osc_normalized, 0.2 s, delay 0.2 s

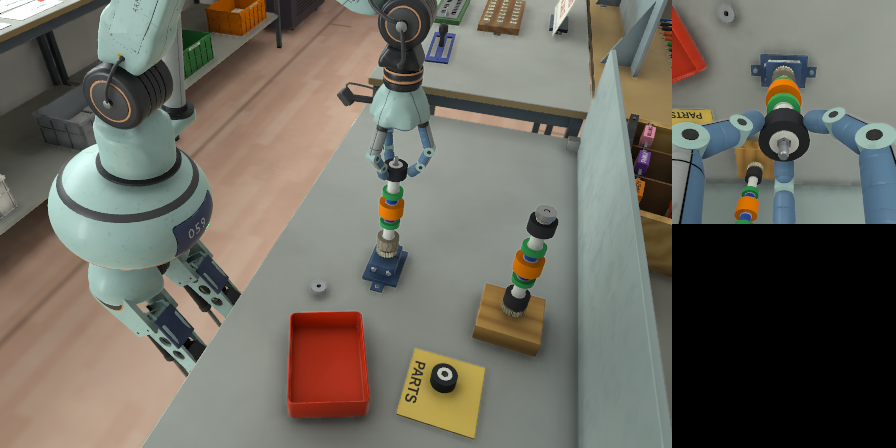R 476 17 245, 1 0 -100, 47 88 1, 39, tips 0 -27 147, 24 13 147, -25 15 147. Base. Camera 621 -718 745, -25 72 -65, 94 33 1

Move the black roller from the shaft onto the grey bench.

[0.000, -0.001, 0.033, 0.000, 0.000, 0.000, 0.67, 0.000, 0.006, -0.006, -0.014, -0.006, -0.005, 0.005, 0.001, -0.010, 0.000, 0.000, 0.000]
